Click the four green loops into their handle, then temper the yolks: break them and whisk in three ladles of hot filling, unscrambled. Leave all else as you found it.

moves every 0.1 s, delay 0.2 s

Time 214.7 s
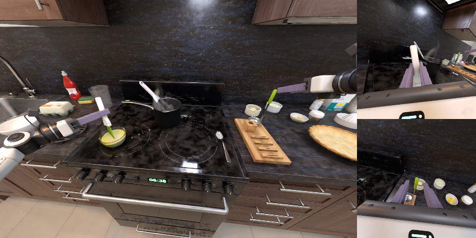C534 R618549376494548588600500506050e637536246 L416571366564501577571460442019e378578238 E494535

L527503532498500497500
L521490529509500511500
L501488505514500517500
L482493480513499515500
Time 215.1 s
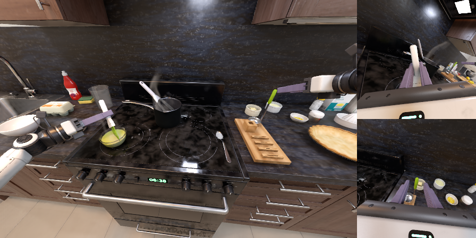C534 R618548376495548588600500506050e637536246 L422573372564500577564444447019e383580246 E494535

L474499469502500503500e483496469
L478503472491501489500e484493473
L498509494486500483500
L518512517488500486500
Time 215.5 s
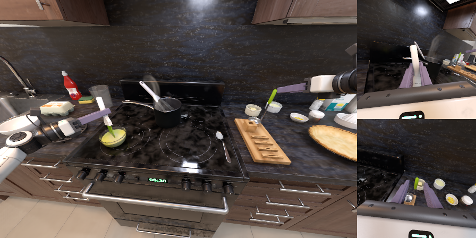C534 R618548376494547588600500506050e637536247 L417571368564501577572463441019e380579241 E494535

L522500526504500504500
L513487519516500519500
L489492490506500508500
L474502469492500491500
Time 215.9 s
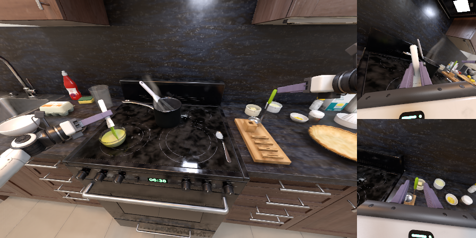C534 R618548376495547588600500506050e637536246 L422572372564500577568455443019e383580246 E494535

L499505497492500489500e498498497
L529501533498500497500
L512496515507500508500
L479494477511500513500
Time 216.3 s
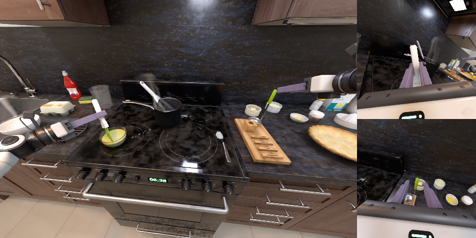C534 R618548377495547588600500506050e638536247 L420572371564500576566449444019e383579247 E494535

L482504478497500497500
L507514503484500481500
L519504520497500496500
L512488518514500517500e506497517
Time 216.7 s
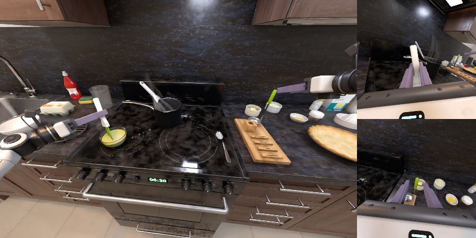C534 R618548377495547588600500506050e638537247 L418573368564500577567450445019e381580243 E494535

L488491489507500509500
L474502468492500491500
L500505497491500489500
L529501533498500497500
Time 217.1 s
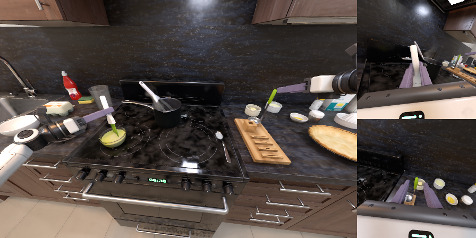C534 R618548376494547588600500506050e637536246 L417571368564501577570456443019e379578239 E494535

L512496515507500508500
L479495477511500513500e487497477
L482504478497500497500
L507513503484500481500
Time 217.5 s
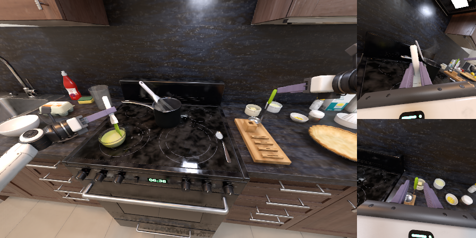C535 R618549376494548588600500506050e637536246 L420571371564500577570459442019e379579241 E494535

L518504520497500496500
L512488517515500517500
L488491489507500509500
L474502469492500491500
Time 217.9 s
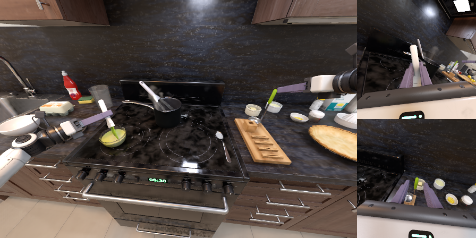C534 R618548376495548588600500506050e637536246 L421572372564500577568454443019e382579246 E494535

L499505498491500489500e498497498
L529501533498500497500e516500533
L512496514507500508500e506501513
L480495477511500514500
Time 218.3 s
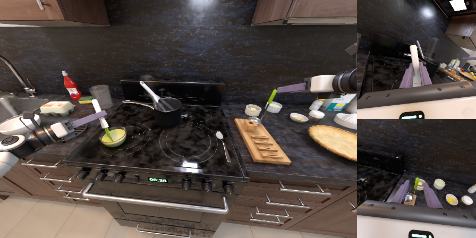C534 R618548377495547588600500506050e638536247 L420572371564500577566449445019e383579247 E494535

L482501478501500501500
L505509502489500486500
L511510511489500487500
L505503505
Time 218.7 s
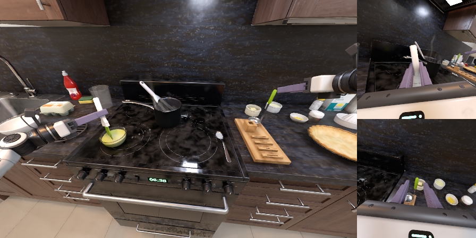C534 R618548377495547588600500506050e638537247 L417571368564500577570459442019e380579242 E494535

hold
hold
hold
hold
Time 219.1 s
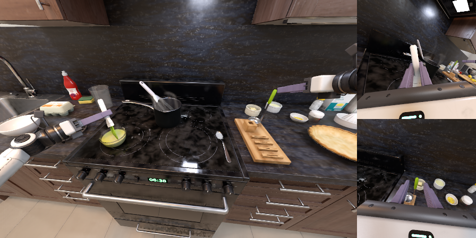C534 R618548376495547588600500506050e637536247 L420573370564500577565446446019e381579243 E494535

hold
hold
hold
hold
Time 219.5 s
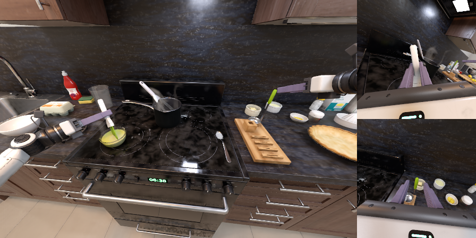C534 R618548376495547588600500506050e637536246 L420573370564500577565446446019e381579243 E494535

L505494507507500509500
L506490511512500515500
L491495490503500504500
L478503471492500491500e484494471
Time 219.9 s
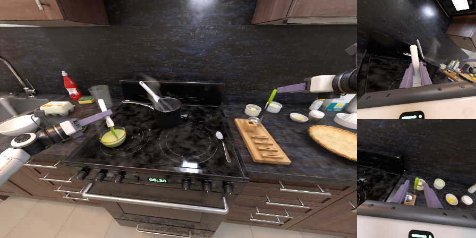C534 R618548376495547588600500506050e637536247 L421571372564500577569456443019e382579246 E494535

L500503499492500490500e498497500
L530502535497501495500
L518505519496500495500
L486507480494499493500
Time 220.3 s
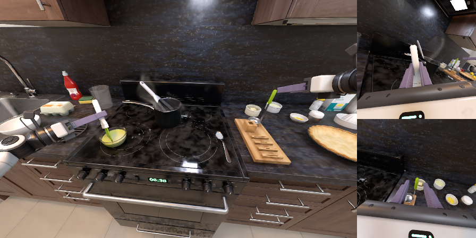C534 R618548377495547588600500506050e638537247 L420572371564500577566448445019e383579248 E494535

L472497467503500503500
L481488480513501515500e490494484
L504490508513501517500
L523495528509500511500
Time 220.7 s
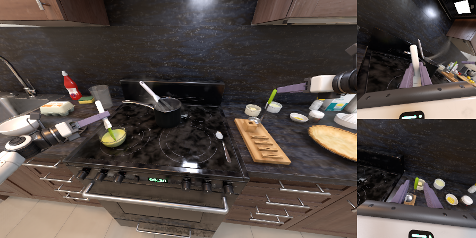C534 R618548377494547588600500506050e638536247 L417573367564500577565446446019e380579240 E494535

L526502530498500497500
L517507519488499485500
L496509494486499483500
L479508472490500489500
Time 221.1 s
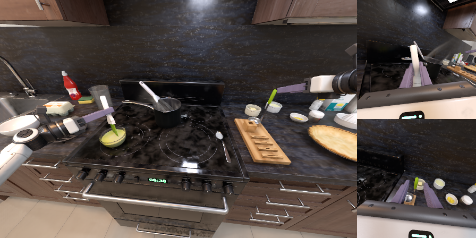C534 R618548376495547588600500506050e637536246 L422571374565501576570461441019e383579248 E494535

L474498469502500503500e484495471
L484489483512501514500e490494485
L511490516510501512500
L532496539503500503500
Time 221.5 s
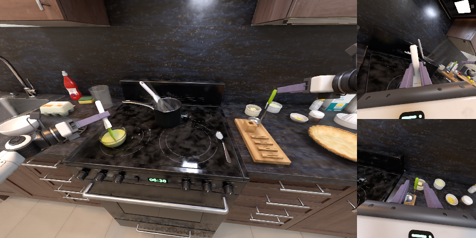C534 R618548376494547588600500506050e638537247 L416573366564501577567450445019e378578239 E494535

L512506512494499492500
L481511474489499487500
L482500479502500503500
L504490507516501518500e504499510
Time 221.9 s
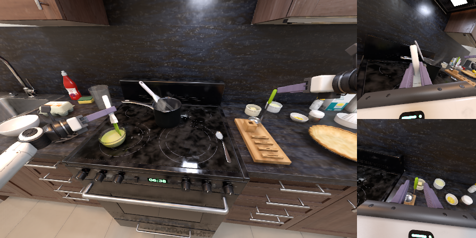C534 R618549376495548588600500506050e637536246 L422572373564501577568452444019e382579245 E494535

L517499521503501503500
L515509515485500483500
L490502488493499491500
L473491470508499509500
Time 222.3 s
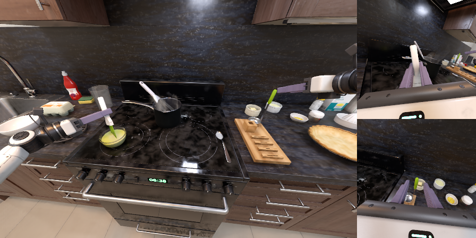C534 R618549376495548588600500506050e637536246 L421572372565501576569458442019e381579245 E494535

L498491499509501511500
L528498533502501503500
L513507513493500492500
L482510475489499487500e485497472
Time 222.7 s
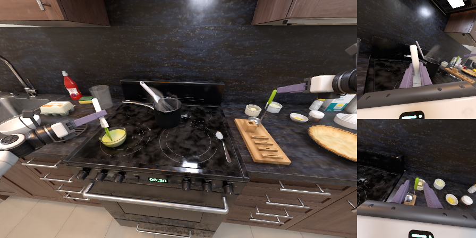C534 R618548377495547588600500506050e638537247 L418571369564501577570458442019e380579243 E494535

L482499478503500503500
L503490506516501519500
L517499521503500504500
L515509515486500483500
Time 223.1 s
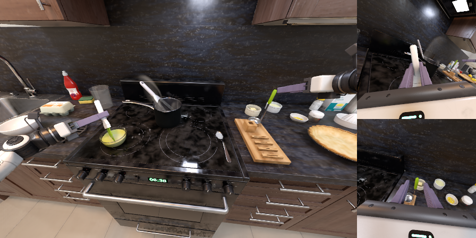C534 R618548377495547588600500506050e638537247 L418572368564500577567451444019e380578242 E494535

L490502488493499491500
L472491470508500509500
L498491498509501511500
L529498534502500503500e516500534
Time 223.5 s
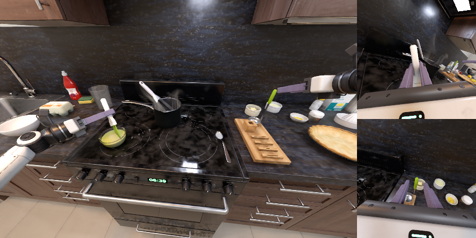C534 R618548376494547588600500506050e637536246 L418572368563501577567450445019e379579240 E494535

L514506514493500492500e504499510
L481510475489499487500e486498473
L482500478503500503500e491500481
L503490506516501519500e505501509
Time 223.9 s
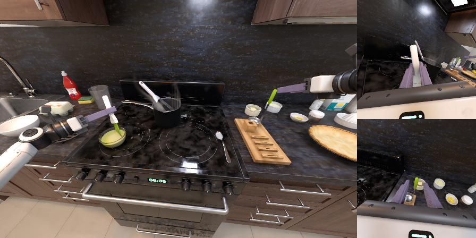C535 R618549376495548588600500506050e637536246 L422572373564501577567451444019e381579246 E494535

L517499521503501504500e510502519
L517510516486500483500e507501514
L497504495492499490500e497500494
L479494478505499507500e489498479
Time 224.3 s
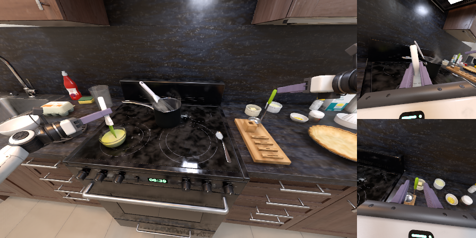C534 R618549376495548588600500506050e637536246 L422572372565501576567453443019e382579246 E494535

L482493481507500509500e491497483
Le497499495
hold
hold
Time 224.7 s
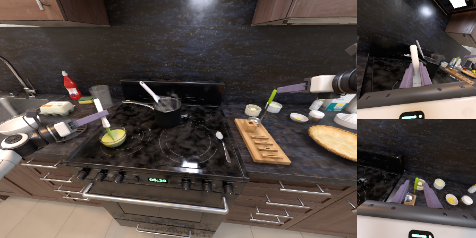C534 R618548376494547588600500506050e637536247 L417572367564501577569455443019e379578241 E494535

hold
hold
hold
hold
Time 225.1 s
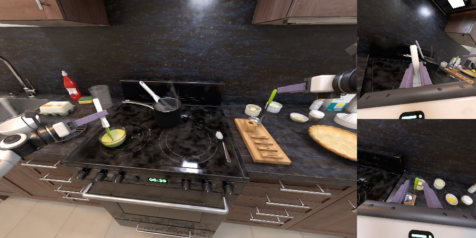C534 R618548376495547588600500506050e637536246 L417571367564501577569455443019e379578241 E494535

hold
hold
hold
hold
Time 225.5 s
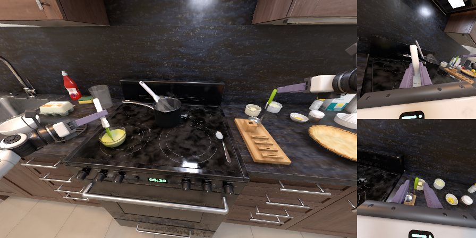C534 R618548376495547588600500506050e637536246 L417571367564501577569455443019e379578241 E494535

hold
hold
hold
hold
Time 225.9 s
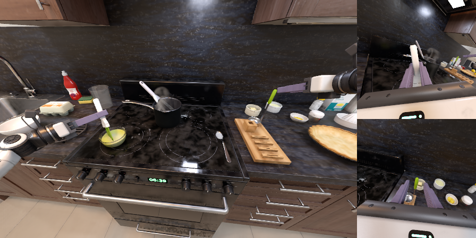C534 R618548376495547588600500506050e637536246 L417571367564501577569455443019e379578241 E494535

hold
hold
hold
hold
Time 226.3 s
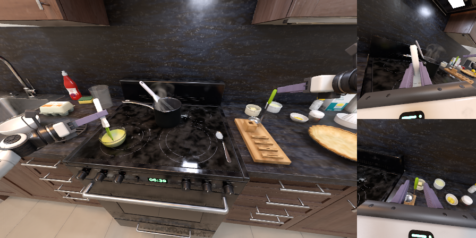C534 R618548376495547588600500506050e637536246 L417571367564501577569455443019e379578241 E494535

hold
hold
hold
L495496493499500498500
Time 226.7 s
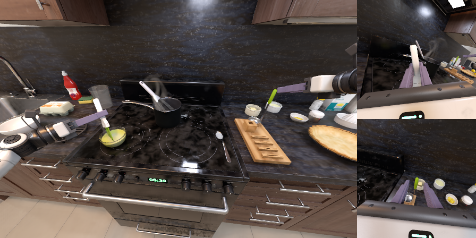C534 R618548376495547588600500506050e637536246 L417571367564501577569455443019e379578241 E494535

L490493487498500496500
L492492490501501500500
L498495499505501505500
L511503513502500503500
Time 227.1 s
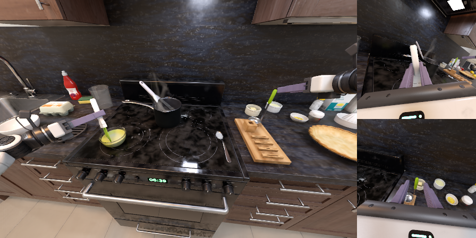C534 R618548376494547588600500506050e637536247 L414570364564500577568452444019e377577237 E494535

L522510525497500497500
L526504531496500495500
L525495529497499496500
L514492516501499501500
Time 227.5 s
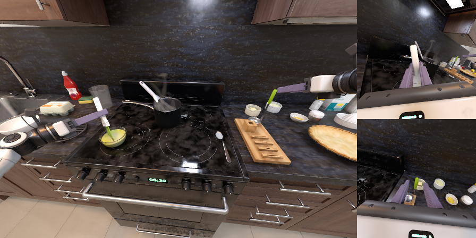C534 R618548376495547588600500506050e637536247 L419571369565500576568454442019e381579243 E494535

L500495501504500506500e498495501
L487503486502500503500e491498486
L480509476499500499500e488501475
L476502471501500500500
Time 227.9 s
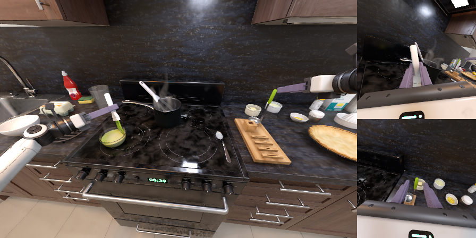C534 R618548376495547588600500506050e637536246 L425569376564500576569455442019e384578250 E494535

L476491472503501503500
L486493482499501499500
L499501496495500494500
L511508514497500496500
